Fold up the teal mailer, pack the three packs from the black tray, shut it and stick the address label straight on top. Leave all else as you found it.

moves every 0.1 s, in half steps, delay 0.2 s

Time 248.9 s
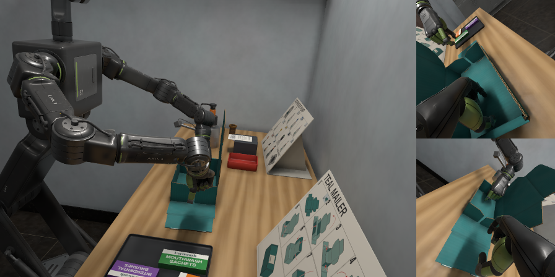C519 R500631476501599510515490598029t516517607i516577608m506544574r490540566l479539560e426574431 L500641548499600509502491600029t515483624i515422626m506457574r490459566l478460559e457580624

R492544480514498497500 L496530493
R495512496 L498532501
L497532506t498499500
hold
hold
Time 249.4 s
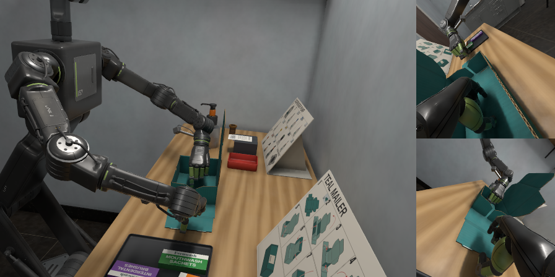C519 R497642469504596529512471595029t516517607i516577608m506544574r490540566l479539560e426581434 L500644542499600499504501600030t517486624i516424625m506457574r490459566l478460559e456583621

Lt497497501
Li499498500
R504500503 L496532509
R505500502 L496532509500500500500t496496500
Li499497500
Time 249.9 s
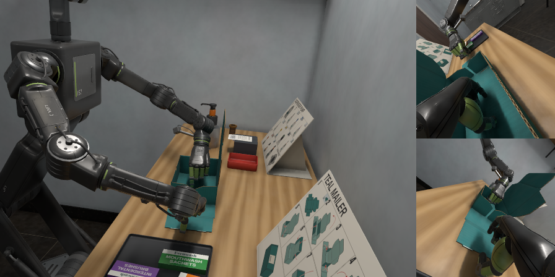C519 R497642469504596528512471595029t516517607i516577608m506544574r490540566l479539560e426581435 L500644542499600500504500600030t517485625i516424625m506457574r490459566l478460559e456583621

Lt496495500
hold
Lt495495500
R503504501
R504514503 Lt495495500i499497501
R505522504500498500500
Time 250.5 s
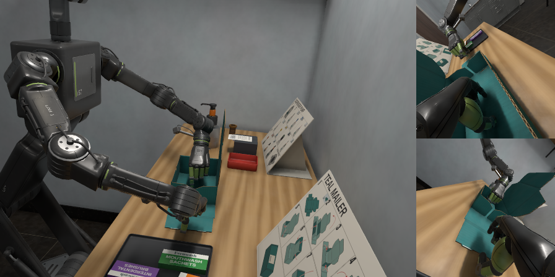C519 R497643469504596528512471595029t516517607i516577608m506544574r490540566l479539560e427581435 L499644542499600501504499600030t516485624i515423625m506457574r490459566l478460559e456583621

R507526505 Lt495494500
R506520503
Lt494494499
Li498497500
hold
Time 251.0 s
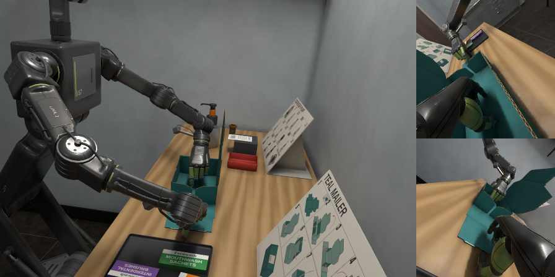C519 R498647470504596528511471595028t516517607i516577608m506544574r490540566l479539560e429583439 L499644542499600500504500600029t516484625i515423626m506457574r490459566l478460559e456583621

Li499497500
R501504506t500499500
R500502513e500498496
R501502520e501498497 Le496508500
R502502521 L498532505t494494500
R500504518
